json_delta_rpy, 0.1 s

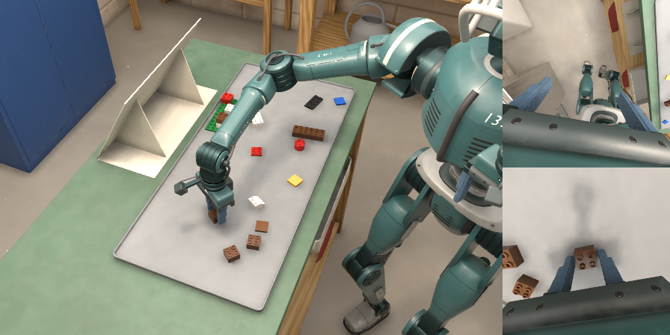R 529 -330 25, 1 0 -100, -1 -100 0, 40. L 296 192 404, 0 0 -100, 0 -100 0, 110. Base. Camera 908 391 1089, -38 -56 -74, -83 56 0

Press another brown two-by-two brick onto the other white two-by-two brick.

{}
